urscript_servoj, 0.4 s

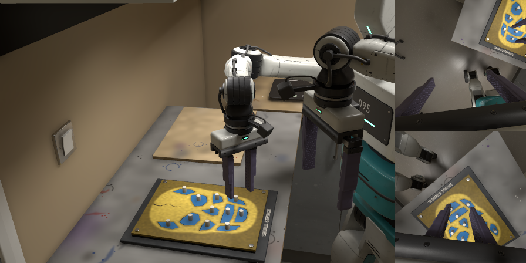R joints 101 10 -86 81 100 -97 -33, 466 0 139, 1 1 -100, 97 25 1, 46. L joints 152 45 -122 103 133 -98 49, 374 234 289, 0 0 -100, 0 -100 0, 128. Torso joints 370. Base. Camera 754 873 779, -19 -87 -46, -97 24 -6
servoj([1.7685, 0.1818, -1.5067, 1.4177, 1.7421, -1.6892, -0.5676]) # right
rq_move(164) # right
servoj([2.6508, 0.7807, -2.1225, 1.7962, 2.3194, -1.7047, 0.8561]) # left
rq_move(0) # left
set_torso([0.370])
set_base([0.000, 0.000, 0.0000])

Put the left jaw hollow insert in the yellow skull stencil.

servoj([1.7813, 0.1889, -1.4907, 1.4416, 1.7580, -1.7071, -0.5461]) # right
rq_move(48) # right
set_base([0.000, 0.000, -0.0001])
